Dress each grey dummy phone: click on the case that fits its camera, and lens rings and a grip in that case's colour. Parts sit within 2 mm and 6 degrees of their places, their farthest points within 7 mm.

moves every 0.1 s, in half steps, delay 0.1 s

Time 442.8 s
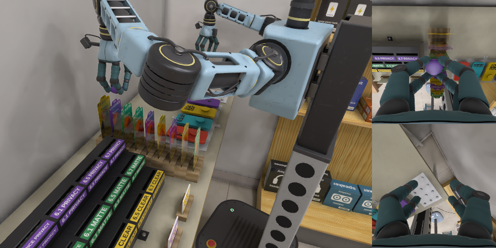C532 R536596577500600500577500564059t518462631i519538631m481538631r481463631e609560562 L456578416500600499530501596013t519514631i519485630m481487630r481513631e493542354

L602512613502500499500e469462562
L603518611e469462570
L601522611e469464578
L601526611e469464591
L601530611e471468600
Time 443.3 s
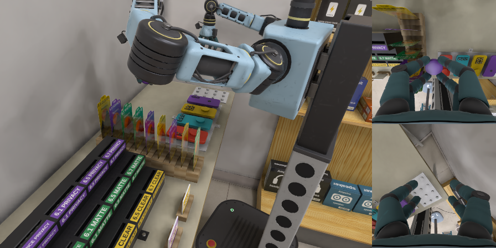C532 R536596577500600500577500564059t518462631i519538631m481538631r481463631e609560562 L477580441500600499530501595013t519514631i519485630m481487630r481513631e487535366

L599536610e476470612
L599540608
L598546608
L598550606
L598552606
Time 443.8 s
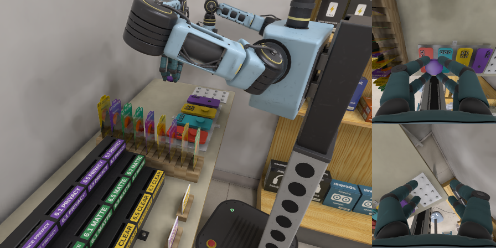C532 R536596577500600500577500564059t518462631i519538631m481538631r481463631e609560562 L494586461500600499530501596013t519514631i519485630m481487630r481513631e483529388

L596554605502500499500
L597556603e520506637
L595558603e531510636
L595560603
L595562603
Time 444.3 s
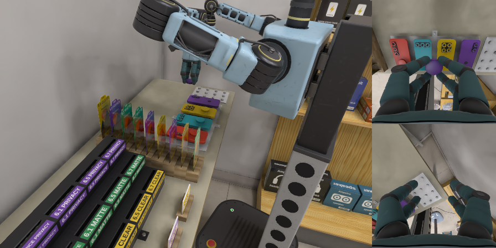C532 R536596577500600500577500564059t518462631i519538631m481538631r481463631e609560562 L514597484500600499530501596013t519514631i519485630m481487630r481513631e485529414

L593566600
L590570597
L584578589
L575584578504500501500t499496498m500506499
L556582558
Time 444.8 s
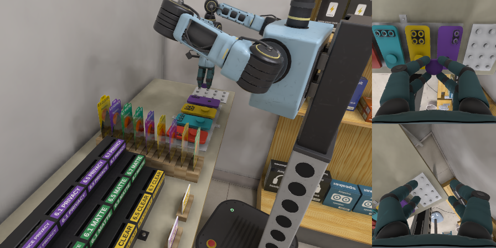C532 R536596577500600500577500564059t518462631i519538631m481538631r481463631e609560562 L531610504501600499530501596013t519514631i519485630m481487630r481513631e495536439

L537572536
L520550516
L509528505
hold
hold
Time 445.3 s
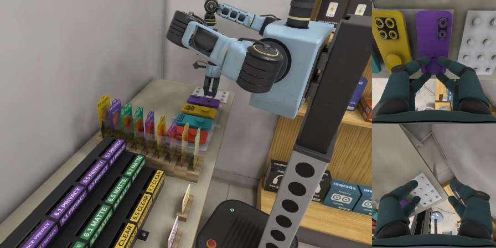C532 R536596577500600500577500564059t518462631i519538631m481538631r481463631e609560562 L538623512500600500530500596013t518514630i519485631m481487631r481513631e503544448

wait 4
L499500496
hold
Lt500496499i500507497m500507497r500494498
hold
hold
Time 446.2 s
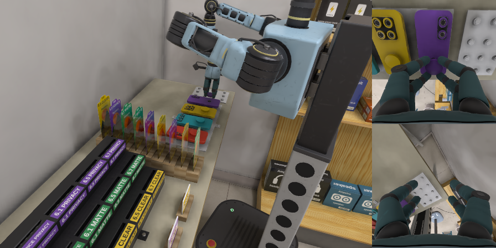C532 R536596577500600500577500564059t518462631i519538631m481538631r481463631e609560562 L538623512500600500530500596013t518514630i519485630m481487631r481513631e502544448

L499512496
L500524494
L500530494
L501528496
L501524498
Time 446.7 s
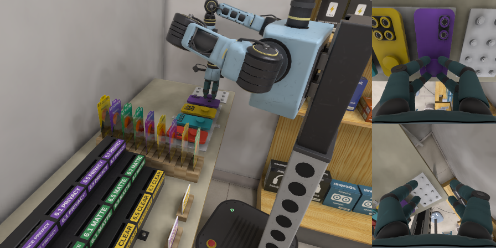C532 R536596577500600500577500564059t518462631i519538631m481538631r481463631e609560562 L538626511500600500530500596013t519515630i519485630m481487631r481513631e502545448

L501522498
hold
hold
hold
hold
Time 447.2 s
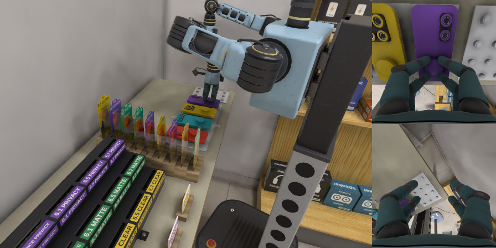C532 R537596577500600500577500564059t518462631i519538631m481538631r481463631e609560562 L538630511500600500530500596013t519515630i519485630m481488631r481513631e503547449

Lt500498499i500503499m500503499r500497499
L499500498t500501500i500500501m500501500r500501500
Lt500502500i500498500m500498500r500502500
L499496498t500504500i500496500m500496500r500504500
L501490498t500506500i500494500m500492500r500508500
L501484498t500507500i500493500m500491500r500509500
L500478500t500503500i500497500r500507500
L498476499m500497500r500502500
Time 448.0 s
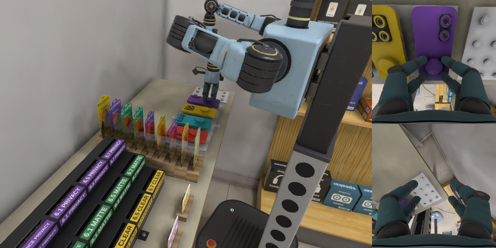C532 R536596577500600500577500564059t518462631i519538631m481538631r481463631e609560562 L538628511500600500530500596027t519522630i519479631m481480631r481521631e503547449

L498480499t500499500
L500488500t500500501i500500501
Lt500500501m500501500
hold
hold
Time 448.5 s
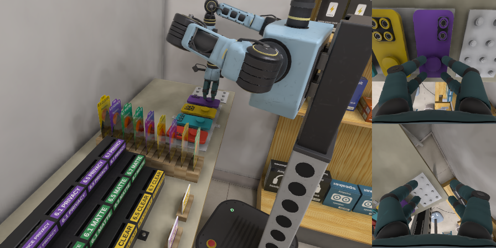C532 R536596577500600500577500564059t518462631i519538631m481538631r481463631e609560562 L538626512500600500530500596028t519522631i519478631m481478631r481522631e502545448

hold
L496500505
L492500514
L487500523
L486500527
L487504521
L491508516
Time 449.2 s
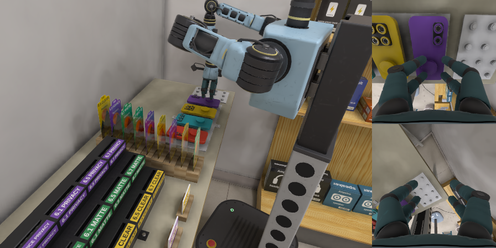C532 R536596577500600500577500564059t518462631i519538631m481538631r481463631e609560562 L536626515500600500530500596028t519522631i519478631m481479631r481522631e504547450

L496516507
L497520503
L500522500
L500526500m500500501
L500526500
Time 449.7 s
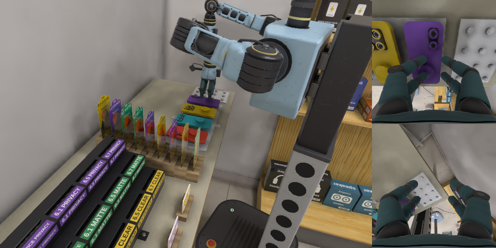C532 R537596577500600500577500564059t518462631i519538631m481538631r481463631e609560562 L535627517500600500530500595028t519522631i519478631m481479630r481522631e505549451

L500520500m500499503
L500504500
L500488500
L500486500m500498504
Lm500499503
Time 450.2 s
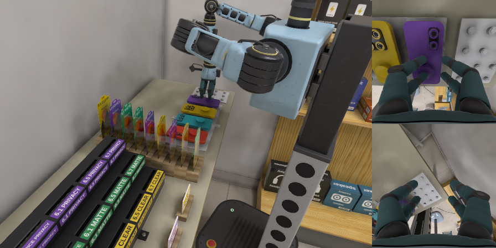C532 R536596577500600500577500564059t518462631i519538631m481538631r481463631e609560562 L535627517501600499530501595028t519522631i519478631m481479630r481522631e506549451

hold
Lm500501499
L501496496
hold
L501496498t500505500i500495500m500495499r500505500
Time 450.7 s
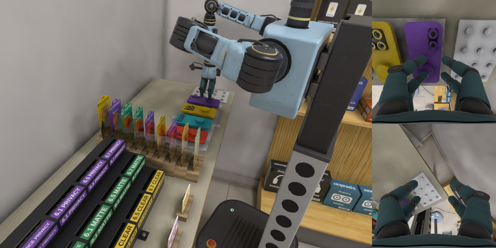C532 R536596577500600500577500564059t518462631i519538631m481538631r481463631e609560562 L535626518500600500530500596028t519522631i519478631m481478632r481522631e505548451

L501482498t500516500i500484500m500483499r500516500
L501464498
L501440498
L501418498m500495500
L501400498m500498500
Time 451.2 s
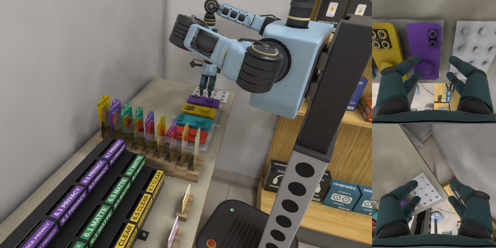C532 R536596577500600500577500564059t518462631i519538631m481538631r481463631e609560562 L535622518500600500530500596056t519536631i519464632m481464631r481536631e505545450

L501392496
L501398496
L501414496
L501444498
L499470498
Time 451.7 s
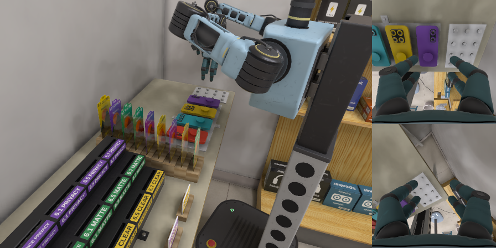C532 R536596577500600500577500564059t518462631i519538631m481538631r481463631e609560562 L535602518500600501530500596059t519538631i519463631m481462631r481538631e504536448

hold
hold
hold
hold
hold
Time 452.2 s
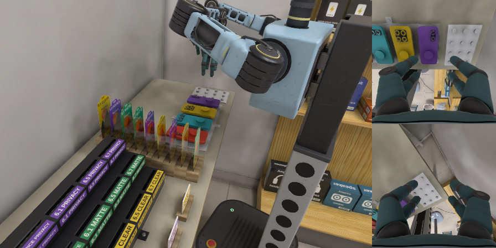C532 R536596577500600500577500564059t518462631i519538631m481538631r481463631e609560562 L535599518500600500530500596059t519538631i519463631m481462631r481538631e504535448

hold
hold
hold
hold
hold
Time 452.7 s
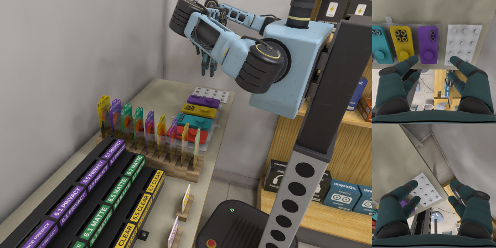C532 R536596577500600500577500564059t518462631i519538631m481538631r481463631e609560562 L535599518500600500530500596059t519538631i519463631m481462631r481538631e504535448

done
